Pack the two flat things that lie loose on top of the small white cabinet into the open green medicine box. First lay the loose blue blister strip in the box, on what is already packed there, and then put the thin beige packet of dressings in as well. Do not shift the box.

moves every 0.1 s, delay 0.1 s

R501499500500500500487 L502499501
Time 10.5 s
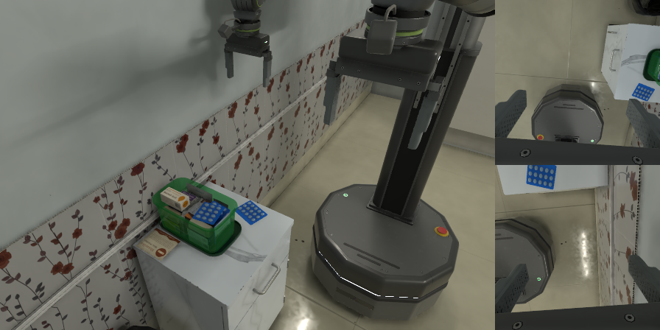C536 R502589478500600500417500555110e536525542 L545557355500600500417500556110e606515395

R502499493500501500500
R504500483500502500500
R507502470500505500500
R509503457500508501500
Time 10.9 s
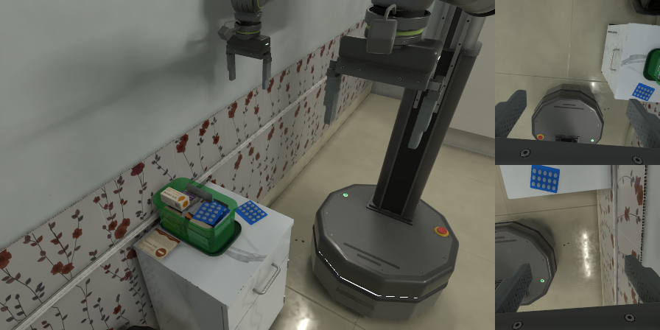C536 R503589471501600500419500559097e538531535 L545557356500600500417500556110e606515395

R510502449500511501500
R510502449500512500500
R509502454500512500500 L502499500
R508502462500510500500
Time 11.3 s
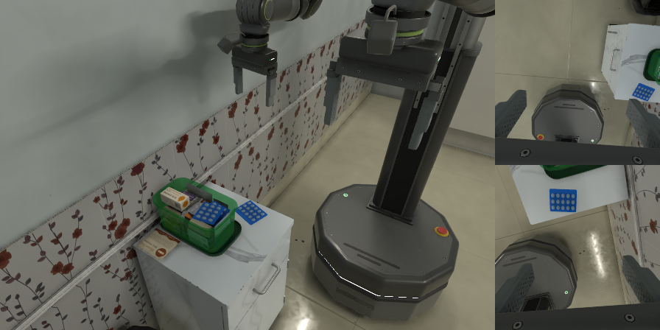C536 R506591451500600500429500570097e543541517 L545558355500600500417500556110e606515395

R506501472500507500500
R505500482500505500500
R503500491
hold
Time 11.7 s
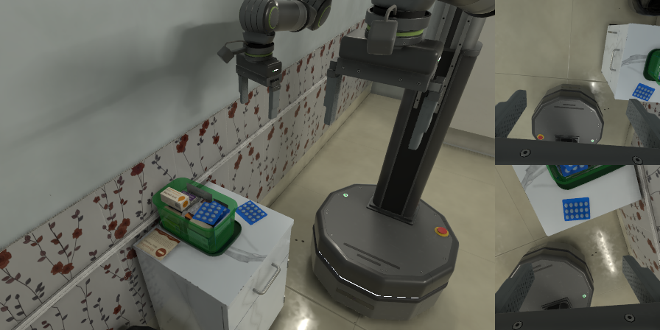C536 R508592439500600500437500577097e546546501 L545557355500600500417500556110e606515395

hold
R502499500
hold
hold
R501501500 L501501500
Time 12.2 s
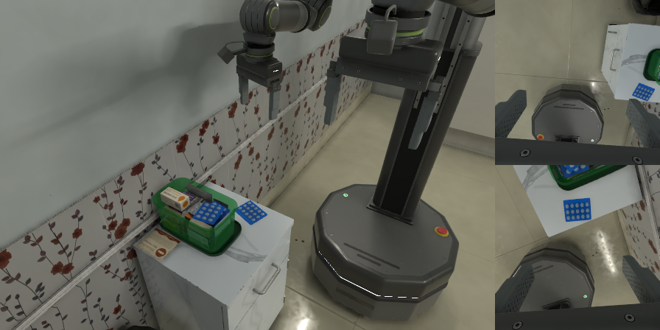C536 R508592439500600500437500577097e546546501 L546557355500600500417500556110e606515395

R501505501e499506499 L501505501e499504498
R501509501e499511499 L502509501e499509498
R501512500e499514498 L502513501e499513498
R501516500e499517498 L502516500e499515498
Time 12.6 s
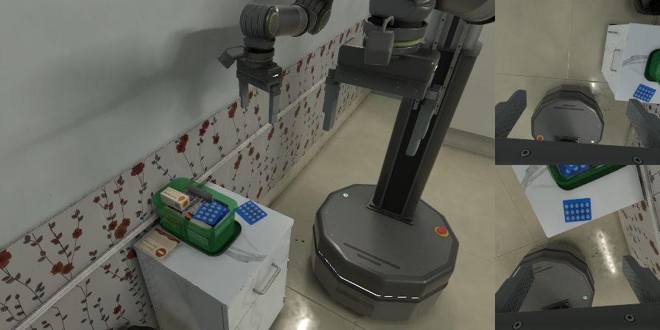C536 R508595439500600500437500577097e546548501 L545561355500600500417500556110e606517395

R501519500e499520498 L502519500e499518498
R501522500e500521498 L502522500e500519498
R501525500e501521498 L501525501e500519498
R501522501e500520498 L502522501e500519498
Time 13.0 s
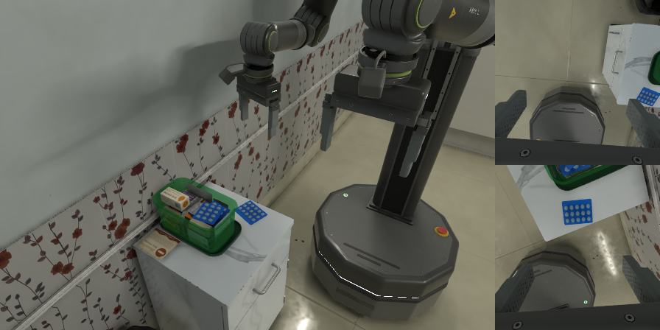C536 R508605439500600500437500577097e546557501 L545571355500600500417500556110e606526395

R501520501e500520499 L502520501e499518498
R501519500e500520498 L501519501e499518498
R502519500e500520498 L501519501e499518498
R501517500e499520498 L501517500e499518497
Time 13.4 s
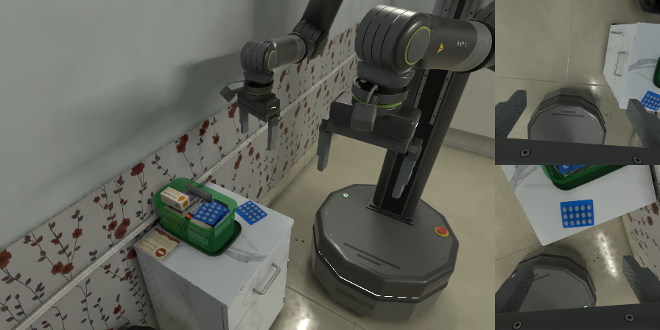C536 R508616439500600500437500577097e547568501 L545582355500600500417500556110e606537395

R501518500e499520499 L502518500e499518497
R501520500e499520498 L502520500e500518498
R501519501e500520499 L502520500e500518498
R501518501e499520499 L501518500e499518498
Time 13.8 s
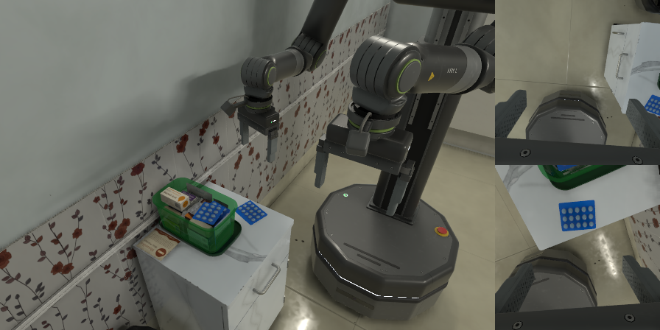C536 R508625439500600500437500577097e547577501 L546591355500600500417500556110e606546395

R501519500e499521498 L501519501e499518498
R501519500e499520498 L501519501e499519498
R501520500e499520498 L502520501e500519498
R501519500e499520499 L502519500e500518498
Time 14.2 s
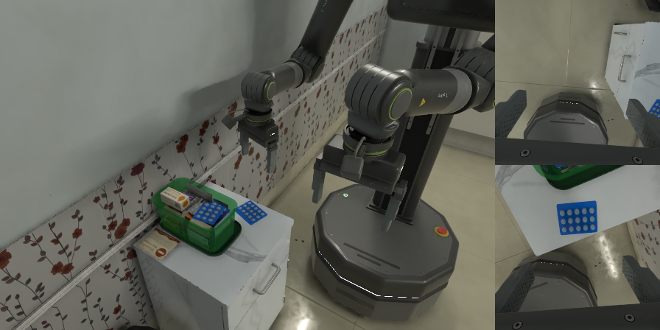C536 R508633439500600500437500577097e547584501 L545599355500600500417500556110e606553395

R501520500e500520498 L501520500e499518498
R501519500e499520499 L501519500e499518498
R501519500e499520499 L502519501e499519498
R501518501e499520499 L502518501e499518498
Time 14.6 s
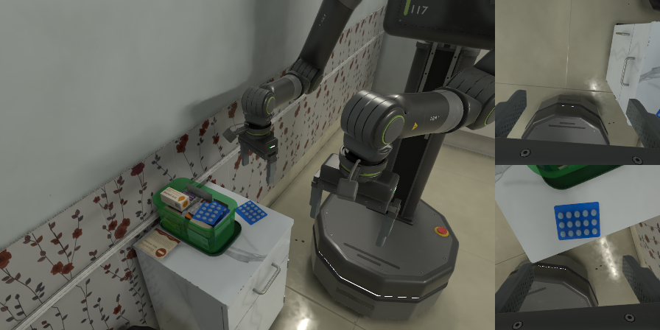C536 R508643439500600500437500577097e547596501 L546609355500600500417500555110e606565395

R501519501e499520499 L501519501e499518498
R501519500e499520499 L501519500e499518498
R501519500e499520498 L501519500e499518498
R501518500e499520498 L501518500e500518498
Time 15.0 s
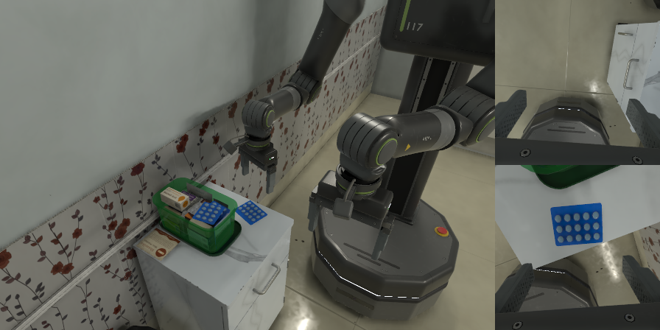C536 R508652439500600500437500577097e547605501 L545618355500600500417500556110e606574395

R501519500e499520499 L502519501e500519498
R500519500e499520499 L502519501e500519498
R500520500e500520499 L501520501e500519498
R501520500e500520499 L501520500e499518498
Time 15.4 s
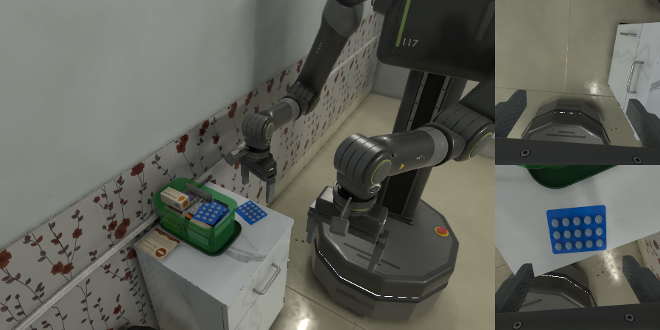C536 R508660439500600500437500577097e547611501 L546626355500600500417500555110e606581395

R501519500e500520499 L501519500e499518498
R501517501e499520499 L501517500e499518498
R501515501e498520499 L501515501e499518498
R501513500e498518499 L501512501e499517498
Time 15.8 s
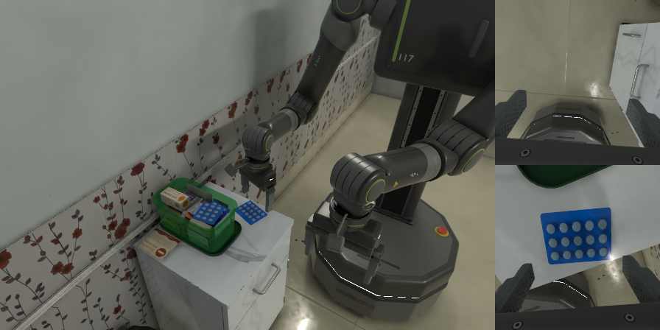C536 R508669439500600500437500577097e546620501 L545634355500600500417500556110e606589395

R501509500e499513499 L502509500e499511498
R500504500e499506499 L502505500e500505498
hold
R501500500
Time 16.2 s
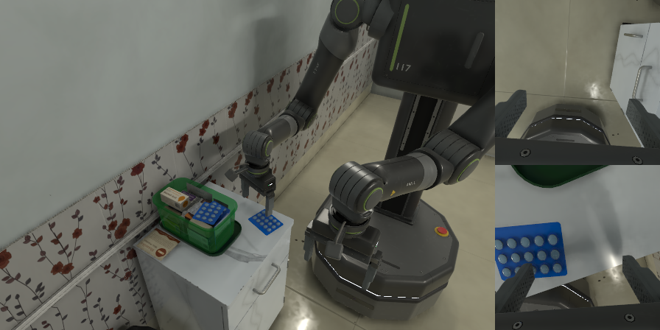C536 R508672439500600500437500577097e546626501 L546638355500600500417500556110e606595395

hold
hold
R508501494
R516501487
R521501483500500501500
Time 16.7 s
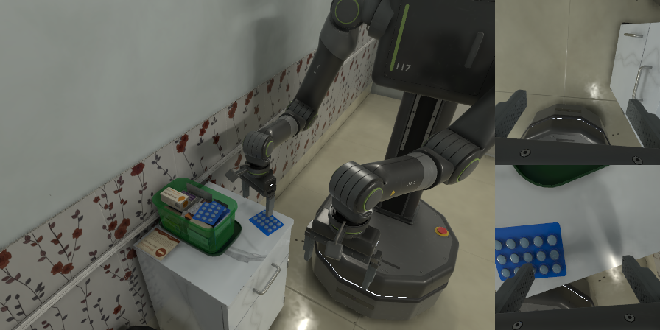C536 R510672437500600500437500577097e549628498 L546638355500600500417500556110e606595395

R521502482
R517505485
R512507489
R507508495
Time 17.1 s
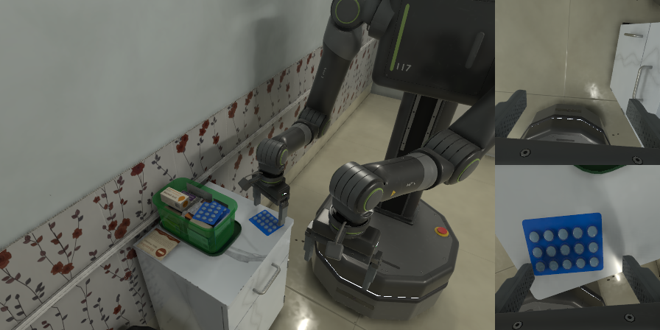C536 R518674430500600500437500577097e558630491 L546638355500600500417500555110e606595395

R503507499
R501504500499499500500
hold
hold
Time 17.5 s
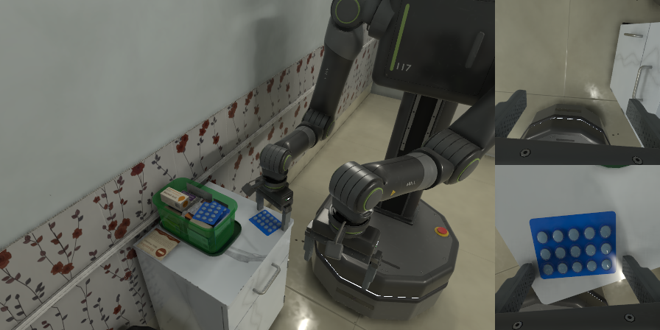C536 R519676429500600500436500577097e559630491 L546638355500600500417500556110e606595395

R500501500500500500484
hold
hold
hold
R501501501
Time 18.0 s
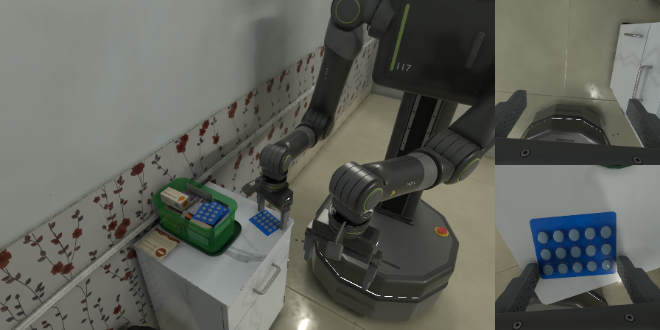C536 R519676429500600500436500577083e558630491 L546638355500600500417500556110e606595395

hold
hold
R504501505500497500500
R507501509500493500500
R509501513500490500500
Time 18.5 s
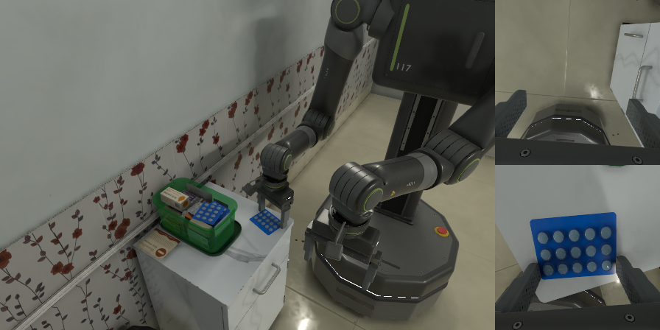C536 R520676431500600500432500574083e560630492 L546638355500600500417500556110e606595395

R510501515500488500500
R510501515500488500500
R509501514500489500500
R508501512500491500500
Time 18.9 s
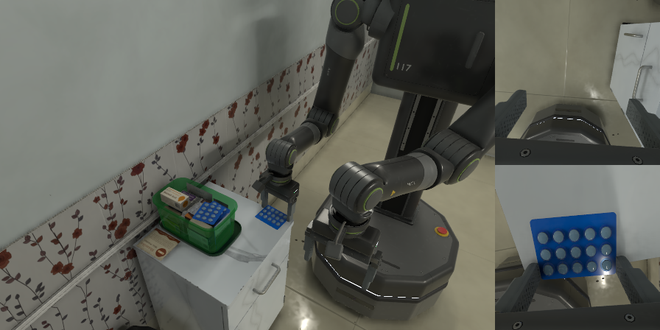C536 R524676437500600499420500561083e564630498 L546638355500600500417500556110e606595395

R506501508500494500500
R503501505501497500500
R501501502501499500507
hold
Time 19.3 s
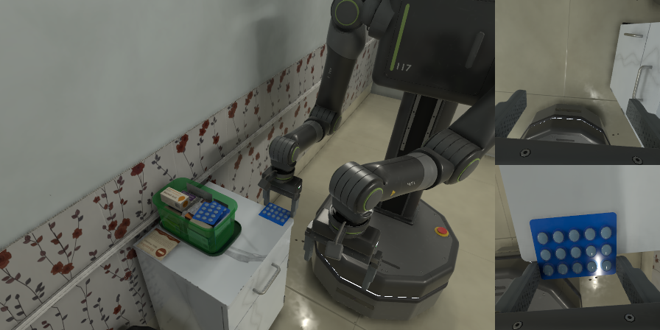C536 R526677439500600500417500556083e566630500 L546638355500600500417500556110e606595395

hold
hold
hold
hold
hold
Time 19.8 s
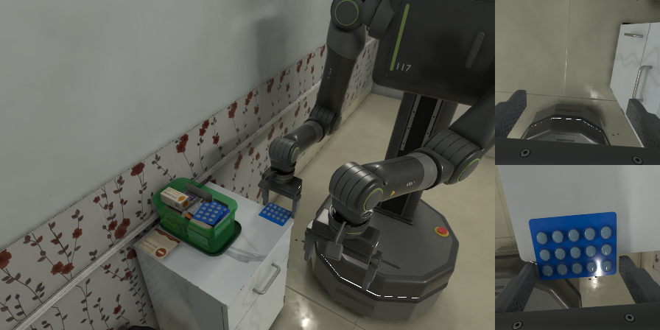C536 R526677439500600500417500556090e566630500 L546638355500600500417500556110e606595395

R501500500
R501502500500500500491
hold
hold
hold
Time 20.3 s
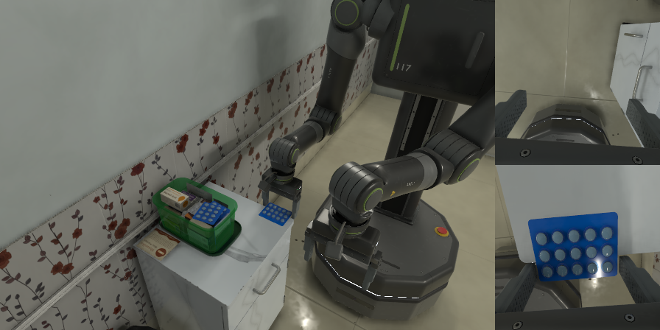C536 R526678439500600500417500556090e566630500 L546638355500600500417500556110e606595395

hold
hold
hold
R500491501
R500483501
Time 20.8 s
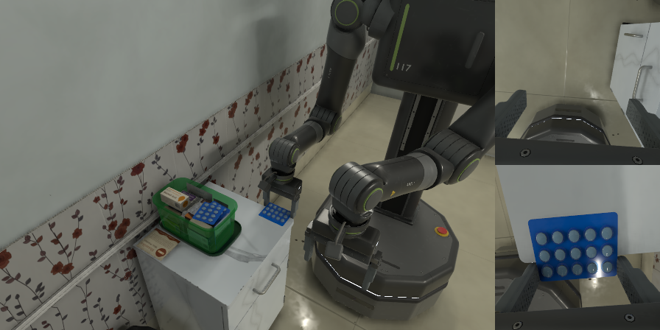C536 R526678439500600500417500556083e566630500 L546638355500600500417500556110e606595395

R501481500
R501484499
R501490500
hold
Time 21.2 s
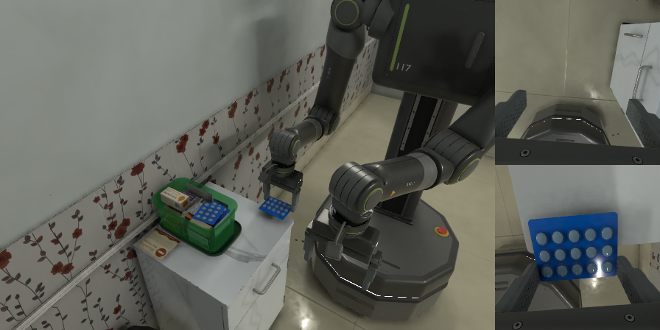C536 R526670439500600500417500556083e565630499 L546638355500600500417500556110e606595395

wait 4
R501499500
hold
hold
R499489498498500502500
R495477497495500504500
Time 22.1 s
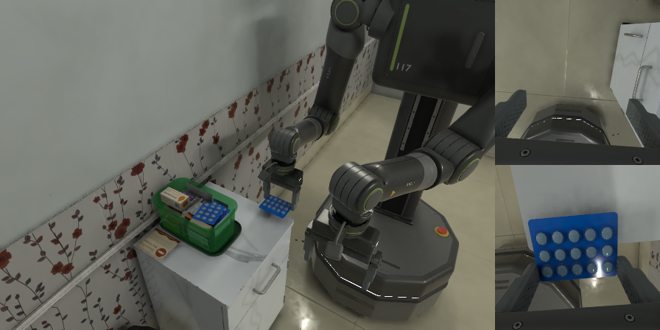C536 R526670439500600500417500556083e565630499 L546638355500600500417500556110e606595395

R491465496493499507500
R487457494492499508500
R480456490492500507500
R473463488494500505500
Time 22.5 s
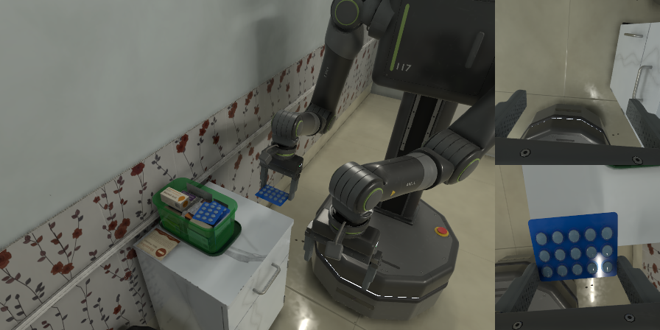C536 R521653437489599488417498555083e556629501 L546638355500600500417500556110e606595395

R464477486499500501500
R458491484503500498500
R455498483505500496500
R455500484505500495500
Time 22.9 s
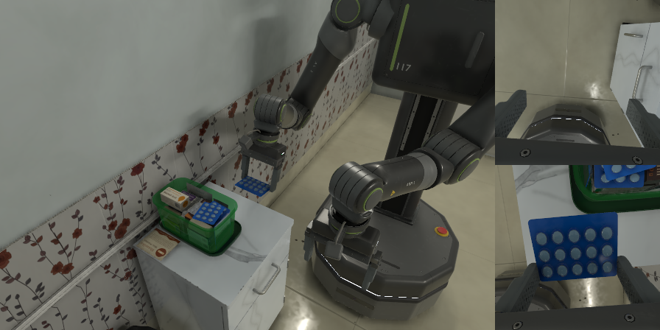C536 R504645430489599488417497555083e533621495 L546638355500600500417500556110e606595395

R456500484505500495500
R459500485505500496500
R463502486504500497500
R470506489503500497500
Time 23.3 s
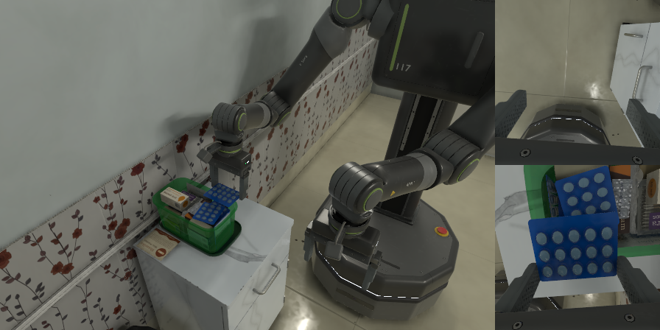C536 R484646423497600496417500555083e519612484 L546638355500600500417500556110e606595395

R480511493502500498500
R490515496
R497514498 L501499501
R500509500500499501508
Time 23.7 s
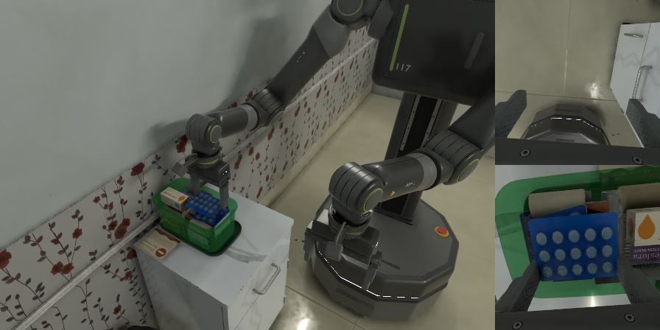C536 R476651420500600499417501555083e517610480 L546638355500600500417500556110e606595395

R501504501
R501501500500500500500
hold
hold
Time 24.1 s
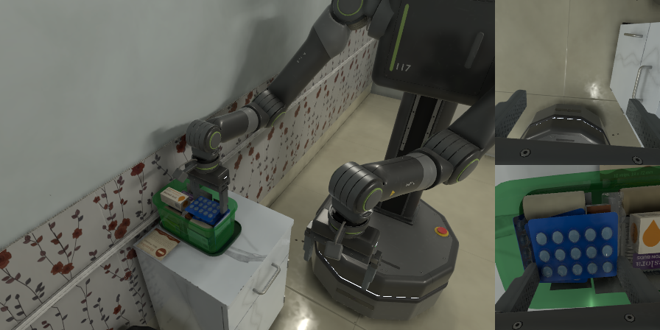C536 R476654420500600499416500555083e517610480 L546638355500600500417500556110e606595395

hold
hold
hold
R501489501
R499478499
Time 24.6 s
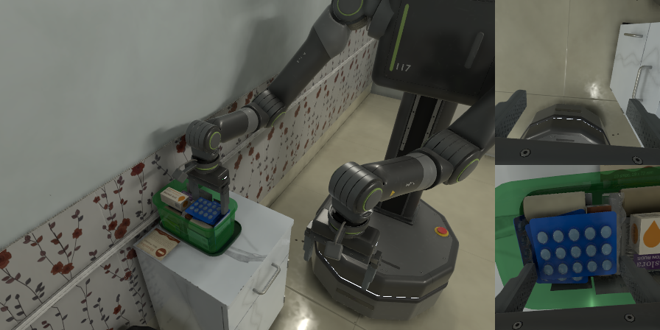C536 R476652420500600499416500555091e517610480 L545638355500600500417500556110e606595395

R487472492
R474471484501500500519
R466472480
R464474478
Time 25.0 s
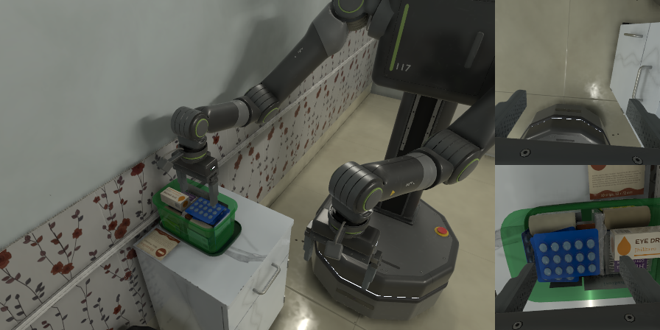C536 R465640414500600500416500555093e509600471 L545638355500600500417500555110e606595395

R464475478
R466475479
R471479482
R476483486
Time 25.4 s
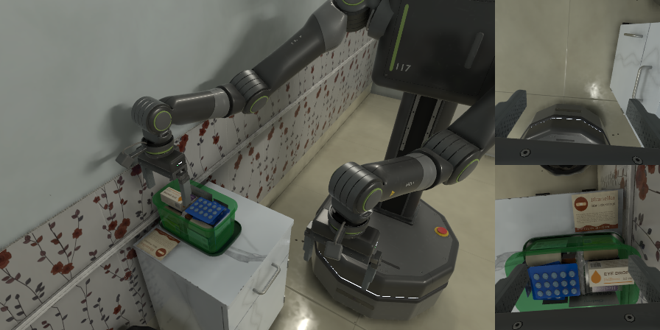C536 R451631406501600500416500555110e503587459 L545638355500600500417500556110e606595395

R484488491
R491492494
R497496498
R501497500
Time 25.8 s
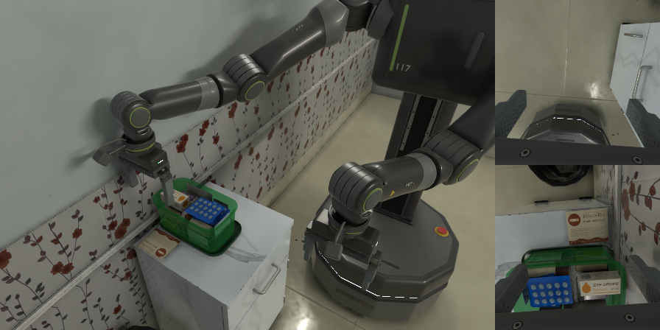C536 R444627402500600500416500555110e500574449 L546638355500600500417500556110e606595395

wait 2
R502499501
hold
R502500501 L501501500
R503504501e501502496 L502505500e499503497
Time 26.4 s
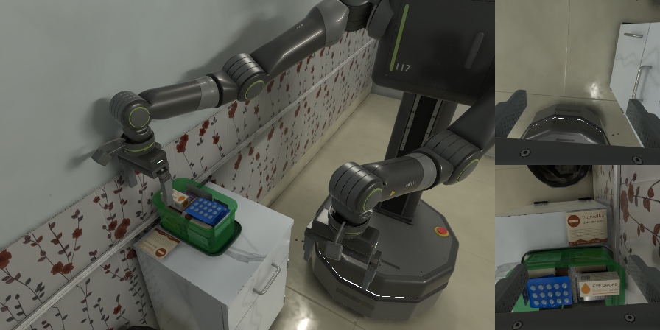C536 R444627401500600500416500555110e500573449 L545638355500600500417500556110e606595395

R503509501e501509496 L502510501e499510498
R502515501e500514496 L501516501e499516498
R501520501e500517496 L501520500e499519497
R502524501e501519496 L501524500e500520498
